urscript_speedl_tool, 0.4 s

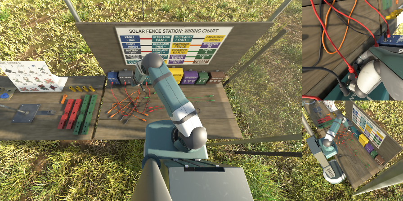R -123 835 591, 35 77 53, -92 39 4, 1, tips 17 35 105, 19 58 107, 7 46 62. Base. Head 0 64. Camera 899, 0 90 44, 100 0 0

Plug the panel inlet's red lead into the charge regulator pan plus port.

speedl(in_tool([-0.008, 0.000, -0.001, 0.00, 0.00, 0.00]), a=5)
rq_move(255)
set_thumb([0.000, 0.013, -0.006])
set_index([0.001, -0.010, -0.005])
set_middle([0.000, 0.000, 0.000])
set_base([-0.001, 0.000, 0.002])
set_head([0.00, 0.00])
